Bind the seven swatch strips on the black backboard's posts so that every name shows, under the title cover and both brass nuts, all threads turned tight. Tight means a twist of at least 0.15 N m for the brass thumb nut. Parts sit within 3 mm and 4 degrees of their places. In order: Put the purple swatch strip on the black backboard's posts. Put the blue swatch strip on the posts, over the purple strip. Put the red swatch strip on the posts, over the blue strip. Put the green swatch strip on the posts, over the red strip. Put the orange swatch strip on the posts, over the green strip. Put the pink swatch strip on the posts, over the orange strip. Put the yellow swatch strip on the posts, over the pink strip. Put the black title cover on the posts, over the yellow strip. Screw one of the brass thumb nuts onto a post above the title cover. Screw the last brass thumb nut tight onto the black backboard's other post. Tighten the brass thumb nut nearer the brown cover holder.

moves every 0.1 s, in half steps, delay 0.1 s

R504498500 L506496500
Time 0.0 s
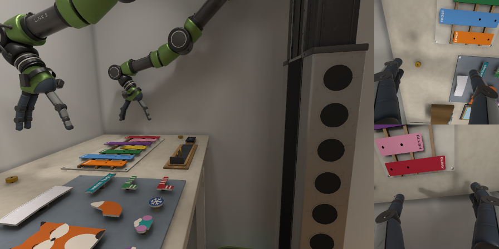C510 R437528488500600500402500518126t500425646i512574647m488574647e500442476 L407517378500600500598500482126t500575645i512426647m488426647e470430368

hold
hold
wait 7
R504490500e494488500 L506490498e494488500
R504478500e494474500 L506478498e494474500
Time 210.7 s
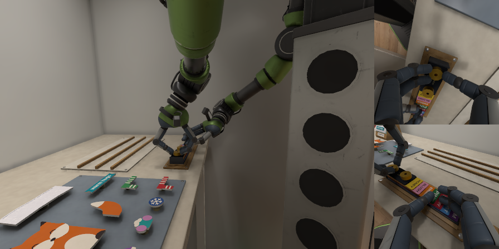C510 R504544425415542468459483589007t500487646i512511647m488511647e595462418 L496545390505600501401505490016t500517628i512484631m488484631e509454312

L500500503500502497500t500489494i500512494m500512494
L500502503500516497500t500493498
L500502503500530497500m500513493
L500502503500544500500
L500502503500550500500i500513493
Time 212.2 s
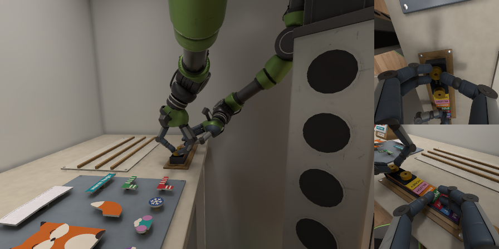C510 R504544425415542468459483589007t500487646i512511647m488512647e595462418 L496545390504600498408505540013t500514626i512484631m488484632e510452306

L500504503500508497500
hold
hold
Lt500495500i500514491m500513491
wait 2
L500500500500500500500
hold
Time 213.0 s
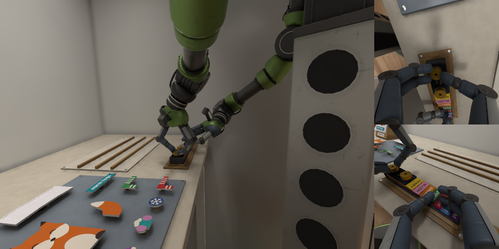C510 R504544425415542468459483589007t500487646i512511647m488512647e595462418 L496544390505600498409505542013t500514626i512485631m488484631e510451306

hold
L499502501
L500500500500500500500
hold
hold
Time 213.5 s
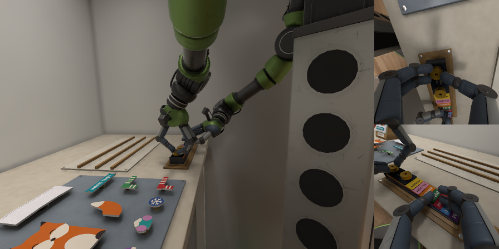C510 R504544425415542468459483589007t500487646i512511647m488511647e595462418 L496544390504600498409504541013t500515627i512485631m488484631e510451306

hold
L500500500500500500500
Rm500496499
hold
hold
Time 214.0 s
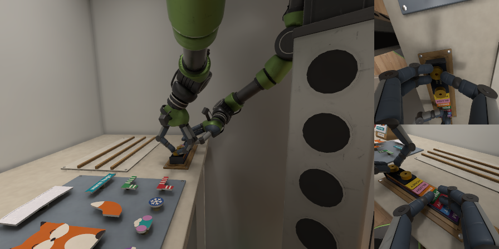C510 R504544425415542468459483589007t500487646i512511647m488511647e595462418 L496544390503600499409503540013t500515627i512486631m488485631e509451305

Lt500496500i500510493m500510493
L500504503500504497500t500498500i500504497m500504497
L499506504498506496500t500501500i500499500m500499500
L499506504500506494500t500502500i500498500m500498500
Lt500505501i500497500m500497500
L500504503500504497500t500506501i500496500m500496500
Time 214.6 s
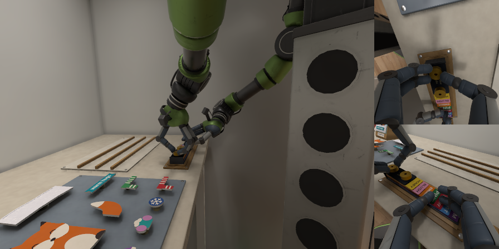C510 R504544425415542468459483589007t500487646i512511647m488511647e595462418 L495544390504600498409505542015t500515627i512484631m488483631e511451306

Lt500511502i500490500m500491500
Li500490499m500493499
Lt500505501i500494499
Li500499500
hold
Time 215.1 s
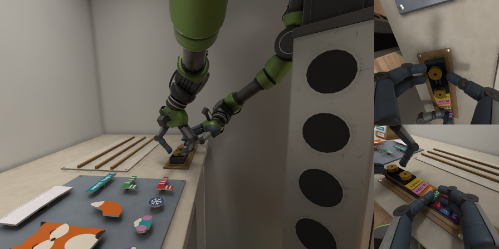C510 R504544425415542468459483589006t500487646i512511647m488511646e595462418 L495545390505600498410505544035t500526629i512474630m488474630e511452306

hold
Lm500501500
hold
L500498500
Rm500497500 L501484501
L501470501500496500500
L503468511500474500500
L505478524499448499500
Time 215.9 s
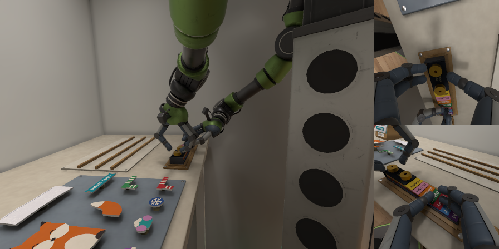C510 R504544425415542468459483589006t500487646i512511647m488511647e595462418 L496542391505600498410505542034t500526629i512475631m488475630e511451305

L506490532499422499500
Rm500497499 L506496535499406499500
L507498534499398499500
L507500534499394499500
L507498531499394499500
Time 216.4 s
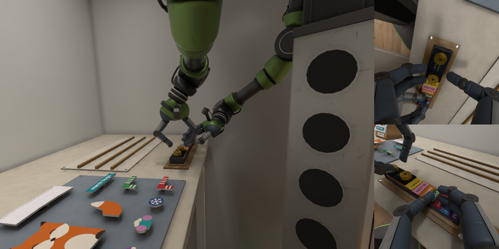C510 R504544425415542468459483589006t500487646i512511647m488511646e595462418 L497540397507600502402507480034t500526629i512475631m488475630e509457318

L505500530499398499500
L505498524500416500500
L503498517500438500500
Rm500498500 L502498510500462500500
L500500506499476499500
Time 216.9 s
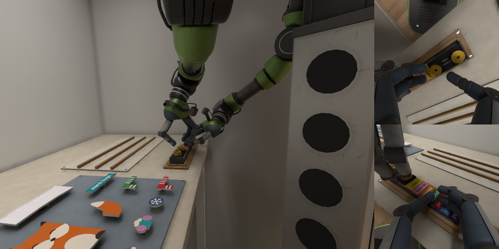C510 R504544425415542468459483589006t500487646i512511647m488511646e595462418 L498540402505600505425507434034t500526629i512475631m488475630e510460327

hold
L501500501500492500500
hold
hold
hold
